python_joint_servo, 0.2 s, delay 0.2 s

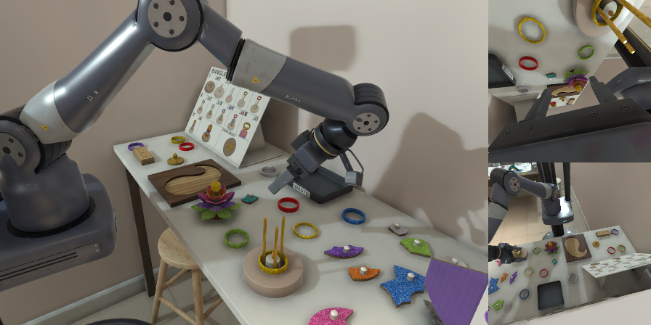R joints 34 60 50 19 103 30, 503 -215 957, -27 56 -79, -91 -42 1, 77. Torso joints 512. Base. Camera 127 -690 1286, 45 78 -44, 86 -50 0
arm.servo_j([0.595, 1.044, 0.875, 0.328, 1.805, 0.527])
arm.gripper.move(0.077)
torso.move(0.512)
base.move(0.000, 0.000, 0.000)

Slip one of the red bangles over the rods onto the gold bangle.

arm.servo_j([0.463, 1.152, 0.808, 0.437, 1.694, 0.696])
